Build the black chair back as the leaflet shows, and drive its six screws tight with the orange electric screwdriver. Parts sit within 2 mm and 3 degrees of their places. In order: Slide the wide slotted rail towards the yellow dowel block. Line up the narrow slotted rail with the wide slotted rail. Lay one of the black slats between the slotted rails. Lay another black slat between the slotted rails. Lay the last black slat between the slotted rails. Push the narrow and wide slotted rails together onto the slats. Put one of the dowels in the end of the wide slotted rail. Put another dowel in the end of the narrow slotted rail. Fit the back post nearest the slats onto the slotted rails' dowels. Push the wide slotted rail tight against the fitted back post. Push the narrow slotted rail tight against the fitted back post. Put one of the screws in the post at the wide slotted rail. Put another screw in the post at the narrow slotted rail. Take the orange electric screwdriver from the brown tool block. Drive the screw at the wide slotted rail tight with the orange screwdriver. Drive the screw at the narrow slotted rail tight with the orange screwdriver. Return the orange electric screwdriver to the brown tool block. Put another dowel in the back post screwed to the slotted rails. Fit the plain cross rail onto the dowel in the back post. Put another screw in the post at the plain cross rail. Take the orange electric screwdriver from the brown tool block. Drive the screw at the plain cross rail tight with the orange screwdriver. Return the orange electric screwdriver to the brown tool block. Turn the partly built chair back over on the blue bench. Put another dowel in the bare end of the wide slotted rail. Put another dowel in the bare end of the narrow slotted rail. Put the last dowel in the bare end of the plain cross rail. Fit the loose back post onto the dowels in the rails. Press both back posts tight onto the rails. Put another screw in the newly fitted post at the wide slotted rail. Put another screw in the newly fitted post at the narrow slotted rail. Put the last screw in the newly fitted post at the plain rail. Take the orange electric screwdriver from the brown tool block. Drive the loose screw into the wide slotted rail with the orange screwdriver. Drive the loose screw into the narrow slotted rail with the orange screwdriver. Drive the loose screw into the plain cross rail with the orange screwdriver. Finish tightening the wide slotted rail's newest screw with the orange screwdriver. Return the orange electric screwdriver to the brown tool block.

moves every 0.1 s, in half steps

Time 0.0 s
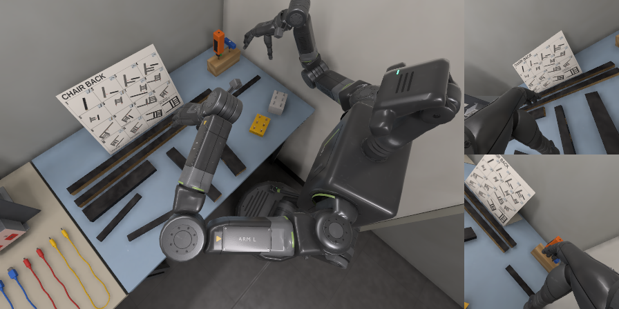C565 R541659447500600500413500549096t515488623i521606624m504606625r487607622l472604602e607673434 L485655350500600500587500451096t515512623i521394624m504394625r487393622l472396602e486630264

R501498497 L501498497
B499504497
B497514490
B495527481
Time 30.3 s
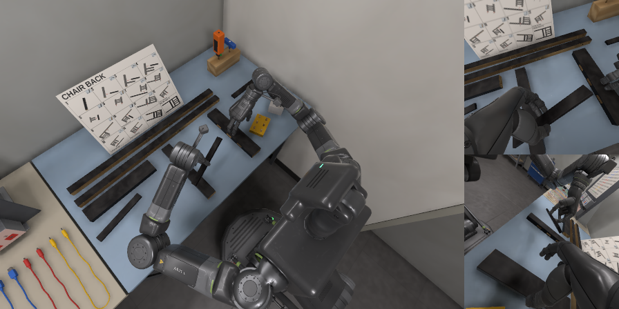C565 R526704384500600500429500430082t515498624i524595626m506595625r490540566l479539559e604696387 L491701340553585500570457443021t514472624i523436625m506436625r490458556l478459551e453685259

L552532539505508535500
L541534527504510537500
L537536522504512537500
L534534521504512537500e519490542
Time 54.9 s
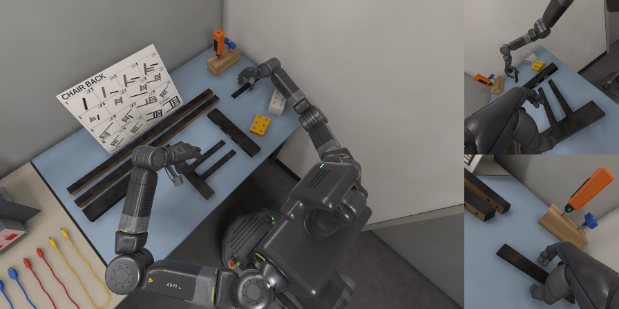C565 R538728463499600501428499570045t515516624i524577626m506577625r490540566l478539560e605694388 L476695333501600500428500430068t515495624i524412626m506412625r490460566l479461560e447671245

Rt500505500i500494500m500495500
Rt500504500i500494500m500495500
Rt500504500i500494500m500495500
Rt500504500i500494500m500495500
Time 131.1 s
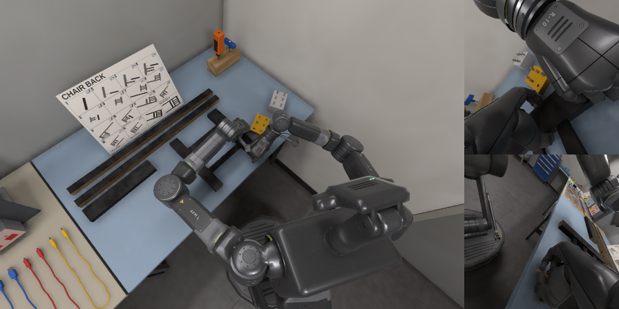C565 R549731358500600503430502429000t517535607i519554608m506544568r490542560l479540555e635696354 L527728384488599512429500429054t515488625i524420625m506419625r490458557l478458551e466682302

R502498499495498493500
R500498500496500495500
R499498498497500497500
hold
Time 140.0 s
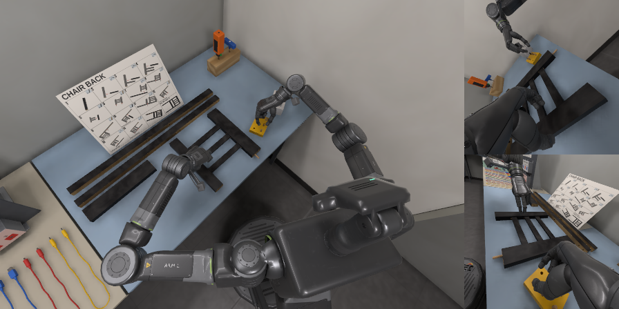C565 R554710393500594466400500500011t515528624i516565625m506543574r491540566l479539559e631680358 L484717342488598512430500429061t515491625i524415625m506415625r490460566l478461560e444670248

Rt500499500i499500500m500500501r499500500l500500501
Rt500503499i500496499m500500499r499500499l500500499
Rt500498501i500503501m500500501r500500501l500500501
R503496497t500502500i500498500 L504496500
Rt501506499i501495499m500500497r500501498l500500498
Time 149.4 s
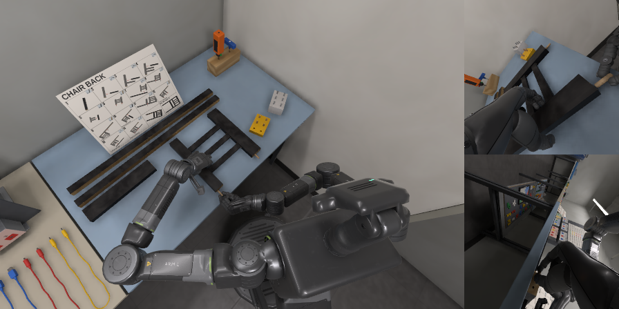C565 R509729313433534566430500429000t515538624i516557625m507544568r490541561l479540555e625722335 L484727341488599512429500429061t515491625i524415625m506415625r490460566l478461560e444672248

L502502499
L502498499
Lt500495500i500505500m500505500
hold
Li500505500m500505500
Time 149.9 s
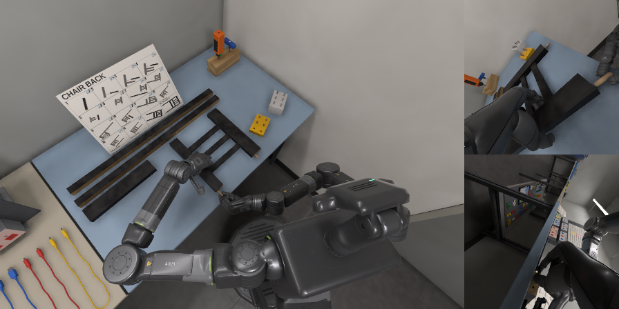C565 R509729313433534566430500429000t515538624i516557625m507544568r490541561l479540555e625722335 L484728341488599512429500429055t515488625i524419625m506419625r490460566l478461560e444672248

Lt500496500i500505500m500505500
Lt500496500i500505500m500505500
Lt500496500i500505500m500505500
Lt500496500i500505500m500505500
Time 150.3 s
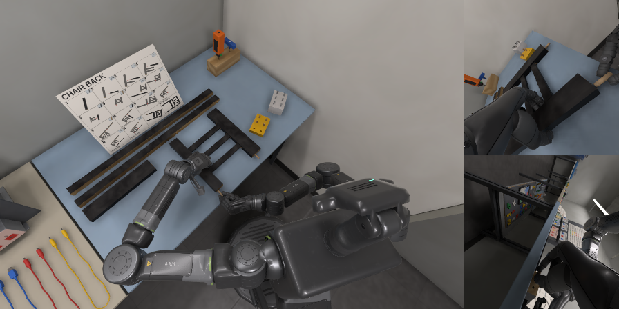C565 R509729313433534566430500429000t515538624i516557625m507544568r490541561l479540555e625722335 L484728341488599512429500429045t515484625i524424625m506424625r490460566l478461560e444672248

Lt500496500i500505500m500505500
Lt500499500i500501500m500501500
Lt501487498i499505499m500505498r500500498l501500498
Lt502475494i499510497m500510496r500500497
Lt503467490i498515496m500514495l501500497
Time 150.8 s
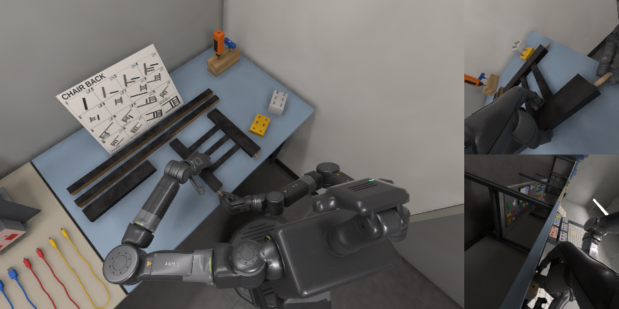C565 R509729313433534566430500429000t515538624i516557625m507544568r490541561l479540555e625722335 L484728341488599512429500429040t515481624i524427625m506427625r490460564l479461558e444672248

Lt503469491r500500497l501500497
Lt503468490i499517496m500516495r500500497
Lr500500497l501500498
Lr500500497l500500498
hold
Lr500499497l500500498
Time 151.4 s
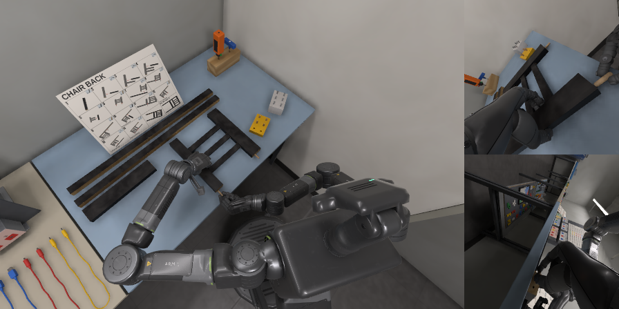C565 R509729313433534566430500429000t515538624i516557625m507544568r490541561l479540555e625722335 L484728341488599512429500429039t516481624i524427625m507427625r490460559l479461554e444672248

R499498503
R497498503
R497498503 Lr499499498l500499499
R497498503
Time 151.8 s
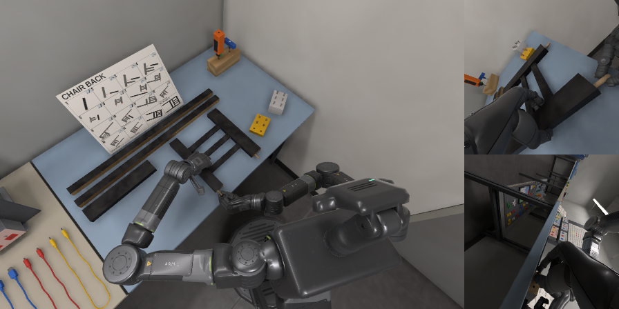C565 R508729313433534566430500429000t515538624i516557625m507544568r490541561l479540555e625722335 L484728341488599512429500429039t516481624i524427625m507427625r490459557l479460552e444672248

R497498503
R499498503 Lr500498499l500499499
R498498505
hold
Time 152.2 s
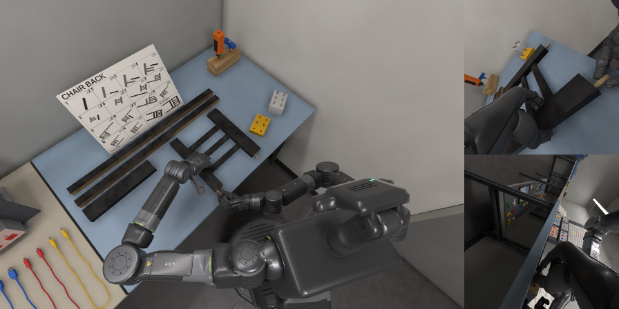C565 R507729314433534566430500429000t515538624i516557625m507544568r490541561l479540555e624722336 L484728341488599512429500429039t515481624i524427625m507427625r490457556l478459551e444672248

Rt501505498i501495499m500500499r500501499l500500499
Rt500506498r500501498
Rt500507498i501494498m500501498l500501498
Rt500507498i501493498m500500497r499501498
Rm500500497r499501498l500501498
Rt500507497i501493497m500500497r500501498
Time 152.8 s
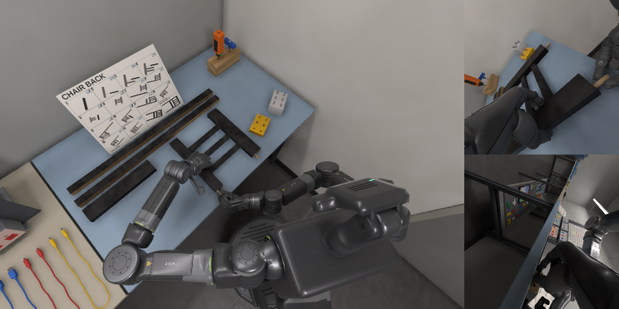C565 R507729314433534566430500429000t515539624i516557625m507544565r490542558l478541553e624721336 L484728341488599512429500429039t515481624i524427625m507427625r490457556l478459551e444672248

Rm500501498r500501498l500500498
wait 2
R500498500
R499498503
hold
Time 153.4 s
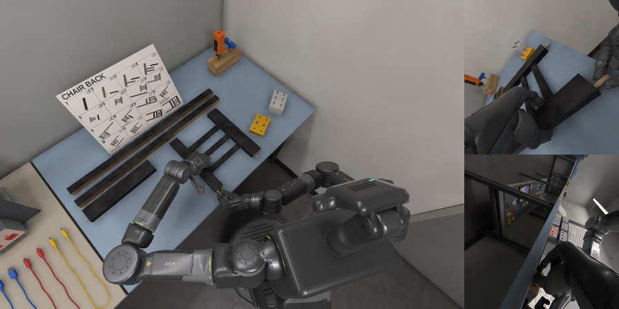C565 R507729314433534566430500428000t515539623i516556625m507545563r490543556l478541551e624721336 L484728341488599512429500429039t515481624i524427625m507427625r490457556l478459551e444672248

R499496503
hold
hold
R501498502
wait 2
Rt500504499i500496499 Lt502484497i499508499m499508498
Rt500499500i500499500 Lt500501500i500501500m500501500
Ri500501500 Li500499500m500499500
Rt500498500i500501500 Lt500501500i500498500m500498500
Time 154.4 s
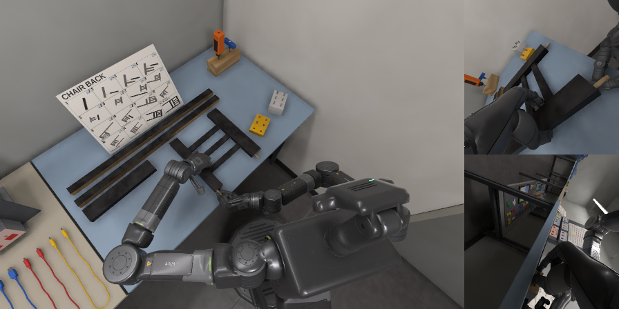C565 R507729315433534566430500428000t515538624i516557625m507545563r490543556l478541551e624721336 L484728341488599512429500429041t515483624i524426625m507426625r490457556l478459551e444672248

Rt500498500i500502500 Lt500501500i500498500m500498500
Rt500497500i500503500 Lt500502500i500497500m500497500
Rt500497500i500504500 Lt500508500i500491500m500492500r500501504l500500502
Rt500496500i499503500m500500502r500499502l500499501 Lt500509500i500489500m500491500l500501503
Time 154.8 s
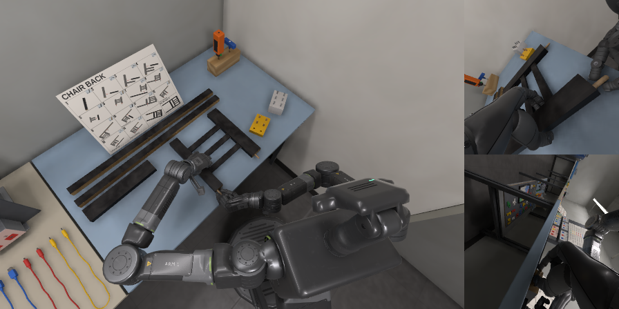C565 R507729315433534566430500429004t515534624i516561625m507545563r490543556l478541551e624721336 L484728341488599512429500429053t515488625i524420625m507420625r490458558l478459552e444672248

Rt500496500i499503500m500497504r500498504l500499503 Lt500506500i499492500r500502507l501503504
Rm500499507r500497506l501497504 Li499497500l501501505
Rt500498500m500500504r500500504l501499505 Li499501500r500499503
Ri500501500m500500502r500500504 Li500501500r500500502l500499503
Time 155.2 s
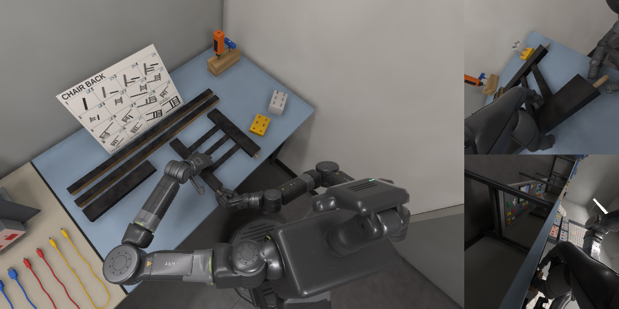C565 R507729315433534566430500429008t515531624i515564625m507544569r490541562l479539556e624721336 L484728341488599512429500429062t515492624i523415625m507415625r490459563l479461557e444672248

Rt500499501m499500502r500500503l500500502 Lr500500502l500500502
Rt500499501r500500502l500500502 Lr500501502
Rm500500502r500500502
Rm500500502r500500501l501500502 Lr500501501
Rm500500502r500499501
R510494492m500500502 L502490499
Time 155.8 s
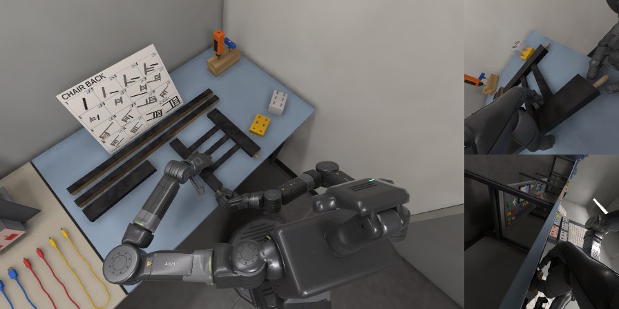C565 R507729315433534566430500429009t515529625i515564625m506543572r490541566l479539559e624721336 L484728341488599512429500429062t515492624i524415625m507415625r490460566l478461559e444672248

R522488480m500500502 L502476499
R526468474m500501502 L502460499
R522444480 L502448499
R515432488 L502452499
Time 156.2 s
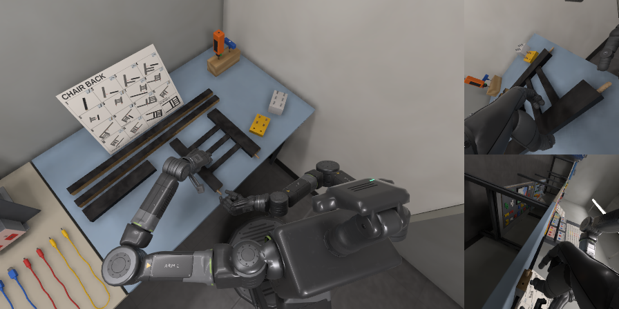C565 R511721311433534566430500428010t515529625i515564625m506544574r490540566l479539559e624721337 L484720341488599512429500430062t515492624i524415625m507415625r490460566l478461559e444671248

R508442493 L502462499
R504462494 L502478499
R503480497
hold
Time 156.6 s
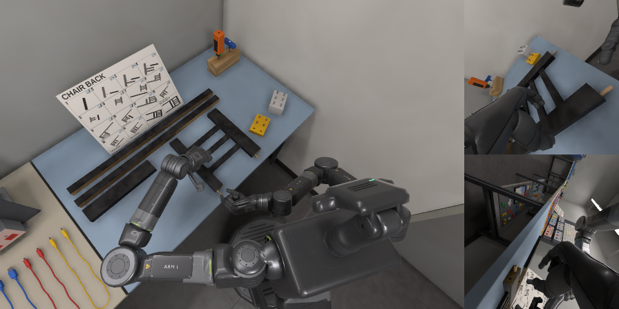C565 R512714310433534566430500429010t515529625i515564625m506544575r490540566l479539559e621717339 L484716341488599512429500429062t515492624i524415625m507415625r490460566l478461559e444670248

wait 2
Li500499500
Lt500504500i499494501m499497500r500501505l501501502
Lt500512500i498489501m499490501r499499525l501503515
Lt500518499i498483499m498483500r497473550l499490538
Lt500516499i498486498m498482500r497444550l494458546
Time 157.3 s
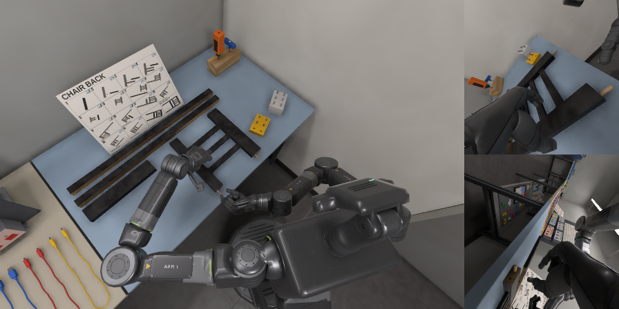C565 R512714310433534566430500429010t515529625i515564625m506544575r490540566l479539559e621717339 L484716341488599512429500429083t515503625i522403626m506405626r489459593l480464576e444670248

Lt500510498i499491498r499442530l493437529
Lr500458507l492448507
Lr500480498l499475495
Lr500490498l500489495
